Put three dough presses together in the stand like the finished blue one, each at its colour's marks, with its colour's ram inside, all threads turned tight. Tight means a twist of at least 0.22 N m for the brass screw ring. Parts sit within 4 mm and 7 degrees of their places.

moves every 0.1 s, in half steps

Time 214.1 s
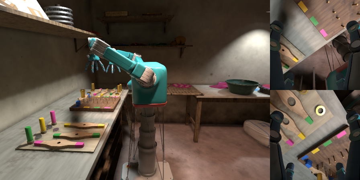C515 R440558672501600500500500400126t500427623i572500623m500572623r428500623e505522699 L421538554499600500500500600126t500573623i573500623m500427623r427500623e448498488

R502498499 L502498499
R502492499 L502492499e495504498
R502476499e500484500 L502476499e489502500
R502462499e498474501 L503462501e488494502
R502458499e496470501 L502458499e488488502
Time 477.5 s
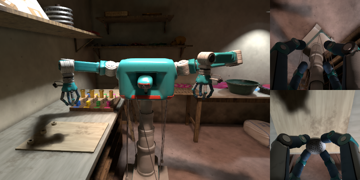C515 R404576466500600500579500562029t500479622i522500622m500522622r480500622e377526533 L596566461500600500485500401045t500529624i530500623m500471623r470500623e657516500

hold
hold
B497500498
Rm501486494 B489500491
Rm501486494 B479500480
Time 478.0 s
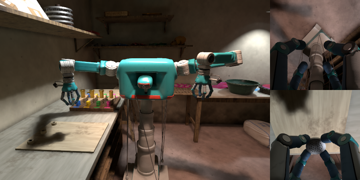C515 R403577470500600500580500560029t500479622i522500622m500522622r480500622e377526536 L594566462500600501483501401045t500529624i530500623m500471623r470500623e656516501

R500494511m501486494 B468500471
Rm502486494 L500496506 B458500461
Rm502486494 B450499452
Rm502486494 B443499444
R501496502m502486494 L501496502 B439499435
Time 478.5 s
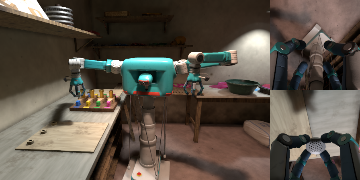C515 R399577514500600500587500549029t500479622i522500622m500522622r480500622e382526579 L587566480500600501470501405045t500529624i530500623m500471623r470500623e654516508

R499496504m502486494 L499496503 B436499428
Rm502486494 B436498424
R500498500m502486494 B438499419
Rm502486494 B442499419
Rm502486494 B448498425
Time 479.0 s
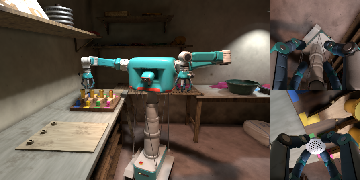C515 R401576571500600500595500532029t500479622i522500622m500522622r480500622e396526639 L580565503500600500453500412045t500529624i530500623m500471623r470500623e650516517

Rm502486494 B456497432
Rm502486494 B465498438
Rm502486494 B476497447
Rm502486494 B488497460
R498500494m502486494 L499500496
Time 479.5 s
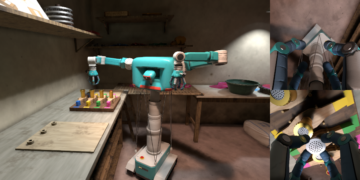C515 R403576602500600500598500519029t500479622i522500622m500522622r480500622e409526673 L572565511500600500442500419045t500529624i530500623m500471623r470500623e645516518

R498500494502500499500m502486494
R502498495m502486494 L504500499
Rm502486494 L508496504
Rm503486494
Rm503486494
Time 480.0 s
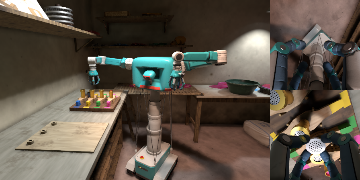C515 R403577603500600500598500518029t500479622i522500622m500522622r480500622e410526675 L571565511500600500441500419045t500529624i530500623m500471623r470500623e643516517

Rm503486494r513499494
Rm503486494
Rm503486494
Rm503486494
R512498498m503486494 B500500500
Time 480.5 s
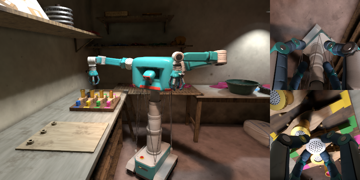C515 R403577603500600500598500518029t500479622i522500622m500522622r480500622e410526675 L571566511500600500441500419045t500529624i530500623m500471623r470500623e643516517

R531500491m503486494
R555500487m503486494
R576502480m503486494
R588504473498500501500i486499495m503486494
R593504474i486499495m503486494
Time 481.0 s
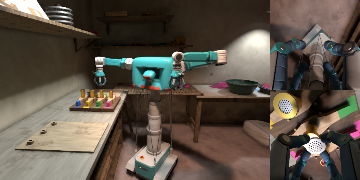C515 R422578598500600499598500518029t500479622i522500622m500522622r480500622e409528670 L571566511500600500441501419045t500529624i530500623m500471623r470500623e643516517

R593502476m503486494
R591504477500500500500i486499494m503486494
R579504479i486499494m503486494
R562502483500500500500i486499494m503486494
R539500491i486499494m503486494r513499495
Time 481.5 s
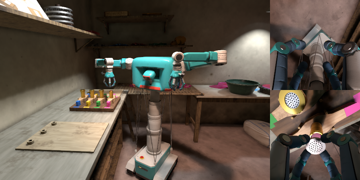C515 R443579592499600499598501518029t500479622i522500622m500522622r480500622e408533655 L571566511500600500441500419045t500529624i530500623m500471623r470500623e643516516

R516498497i486499494m503486494r513499495
Ri486499494m503486494r513499495
Ri486499494m503486494r513499494
Ri486499494m503486494r513499494
R501506502i486499494m503486494r513499494
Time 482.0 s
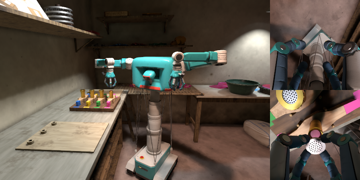C515 R444580591499600499598501518029t500479622i522500622m500522622r480500622e408533654 L571566511500600500441500419045t500529624i530500623m500471623r470500623e643516516

R502520499498500501500i486499494m503486494r513499494
R504526499i486499494m503486494r513499494
R503526501i486499494m503486494r513499494
R503522501i486499494m503486494r513499494
R500518500i486499494m503486494r513499494
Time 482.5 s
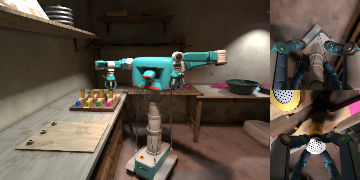C515 R444587591499600499598501518029t500479622i522500622m500522622r480500622e408537654 L571566511500600500441500419045t500529624i530500623m500471623r470500623e643516516

R501516502i486499494m503486494
R501516502i486499494m503486494
R503510501i486499494m503486494
Ri486499494m503486494
R500502500i486499494m503486494r512499495
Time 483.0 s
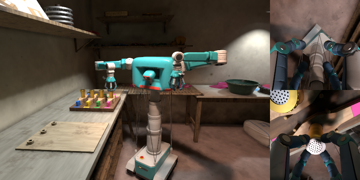C515 R444590591499600499598501518028t500479622i522500622m500522622r480500622e408539654 L571566511500600500441500419045t500529624i530500623m500471623r470500623e643516516

Ri486499494m503486494r512499495
Ri486499494m503486494r512499495
R500498500i486499494m503486494r512499495
Ri486499494m503486494r512499495
Ri486499494m503486494r512499495
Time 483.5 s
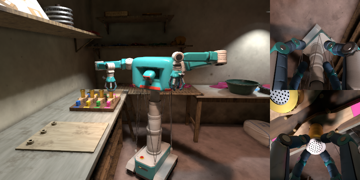C515 R444590591499600499598501518028t500479622i522500622m500522622r480500622e408539654 L571566511500600500441500419045t500529624i530500623m500471623r470500623e643516516

Ri486499494m503486494r512499495
Ri485499494m503486494r512499495
Ri485499494m504486494r512499495
Ri485499493m504486494r512499494
Ri485499494m504486495r512499495
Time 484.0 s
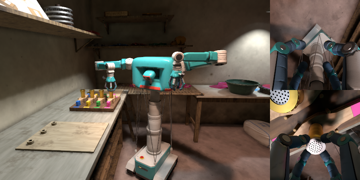C515 R444590591499600499598501518028t500479622i522500622m500522622r480500622e408539654 L571566511500600500441500419045t500529624i530500623m500471623r470500623e643516516

Rt500507497i490499495m503490496r509499496
Rt500502499i497500499m501497499r503500499
Rt500499500i501500500m500501500r499500500
R501498502t500498500i502500500m500502500r498500500
Rt500497500i503500500m500503500r497500500
Rt500496500i504500500m500504500r495500500
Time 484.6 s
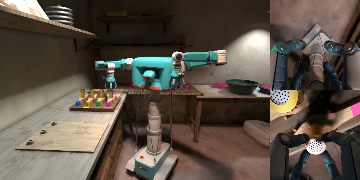C515 R444590591499600499598501518034t500477622i525500622m500524622r478500623e408539654 L571566511500600500441500419045t500529624i530500623m500471623r470500623e643516516

Rt500495500i505500500m500505500r493500500
Rt500496501i503500501
Rt500497501i502500501m500503501
hold
Rt500499500
hold
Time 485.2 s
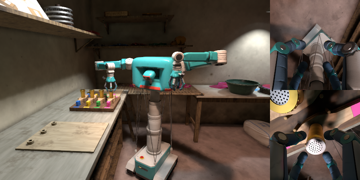C515 R444590591499600499598501518045t500471623i529500623m500530623r471500623e408539654 L571566511500600500441500419045t500529624i530500623m500471623r470500623e643516516

R500490500
R499466503r500500501
R492446513502496499500t500494500i505500500m500505500r494500501
R470452540502488499500t500490500i510500500m500510500r490500500
R447472565502480499500t500491500r491500500
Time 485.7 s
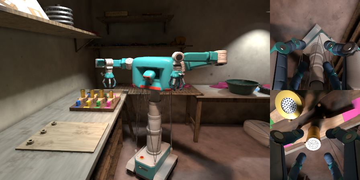C515 R439581597500600499597500524058t500464623i535500623m500536623r464500623e408533659 L571566510500600500441501419045t500529624i530500623m500471623r470500623e643516516

R436500577502476499500
R435520580502474499500
R433528581500474500500
R433528581500474500500
R433528581500474500500
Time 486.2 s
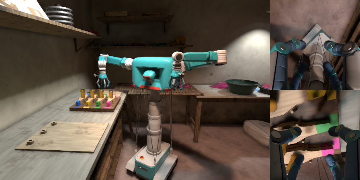C515 R420587619500600500588500547065t500461623i539500623m500540623r461500623e415522688 L571566511500600500441501419045t500529624i530500623m500471623r470500623e643516516

R433528581500474500500
R433526581500474500500
R433526581500472500500
R433528581500472500500
R434528578500474500500
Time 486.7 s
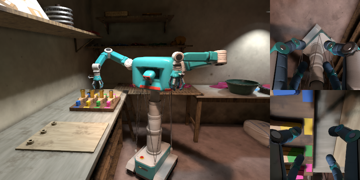C515 R402595641501600500574499567065t500461623i539500623m500540623r461500623e425508700 L571566511500600500441500419045t500529624i530500623m500471623r470500623e643516516

R432528579499474503500
R433528581499474503500
R433528583500472500500
R433528581500472500500
R432528579500474500500
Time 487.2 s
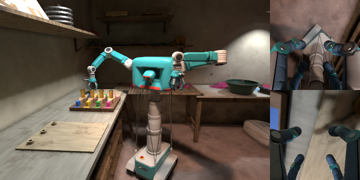C515 R383603663501600500555500583065t500461623i539500623m500540623r461500623e427506701 L571566511500600500441500419045t500529624i530500623m500471623r470500623e643516516

R432528579501474502500
R432528579501472502500
R436528577500474500500
R448522565500478500500
R463514545501484502500
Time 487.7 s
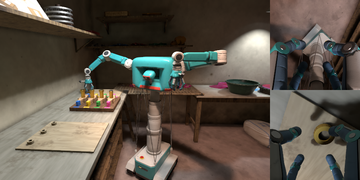C515 R366611683501600500535500594065t500461623i539500623m500540623r461500623e423515700 L571566511500600500441500419045t500529624i530500623m500471623r470500623e643516517

R481506524
hold
hold
R502500499t500501500i499500500m500499500r501500500
R502516506t500502500i497500500m500496500r504500500
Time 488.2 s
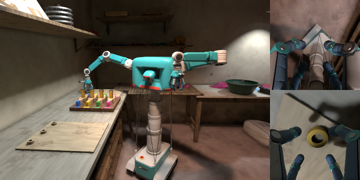C515 R364612685500600500534500594065t500461623i539500623m500539623r461500623e422517700 L571566511500600500441500419045t500529624i530500623m500471623r470500623e643516516

R504532511498500501500t500506499i491500498m500490498r509500498
R503538509t500502500i497500500m500497500r503500500
R501536504i501500500m500501500r499500500
R502522499i503500501
hold
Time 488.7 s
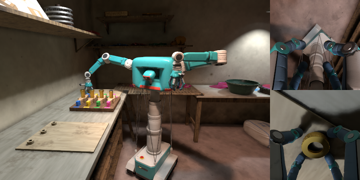C515 R365620686500600500534500594058t500464623i536500623m500536623r464500623e420522699 L571566511500600500441500419045t500529624i530500623m500471623r470500623e643516516

hold
hold
Rt500504500i496500500m500497500r504500500
Rt500505500i495500500m500496500
Ri495500500r504500500
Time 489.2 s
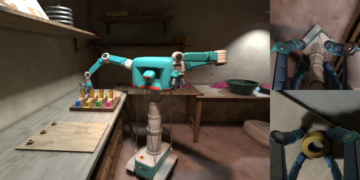C515 R365620686500600500534500594052t500467623i533500623m500534623r467500623e420522699 L571566511500600500441500419045t500529624i530500623m500471623r470500623e643516516

Rt500504500i495500500m500496500r504500500
Rt500504500i495500500m500496500r504500500
Rt500504500i495500500m500496500r504500500
Rt500501500i499500500m500498500r501500500
Rt500506498i490500497m500491497r509500497
